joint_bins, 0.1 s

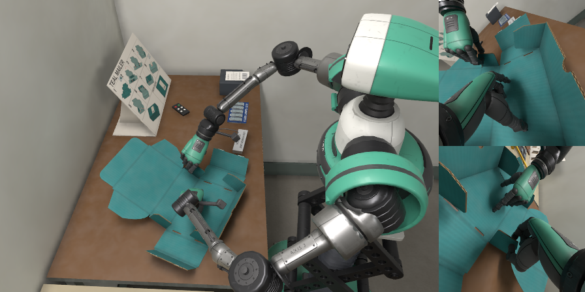R joints 78 47 -100 94 82 -30 -42, 529 -117 65, 35 -10 -93, 17 99 -4, 0, tips 17 37 107, 19 50 109, 6 45 62, -10 42 56, -22 42 51. L joints 59 34 -80 82 89 -48 -45, 469 32 13, 0 0 -100, -15 99 0, 72, tips 17 13 122, 16 -106 124, 6 -44 75, -10 -40 66, -21 -39 60. Torso joints 316. Base. Camera 238 693 1028, 16 -69 -71, -98 -20 -2

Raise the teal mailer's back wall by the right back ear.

123 132 128 139 91 128 152 0 128 128 128 128 128 128 128 128 128 128 129 127 128 128 128 128 128 128 128 128 128 128 153 128 128 128 128 128 128 128 128 128 128 128 128 128 128 128 128 128 128 128
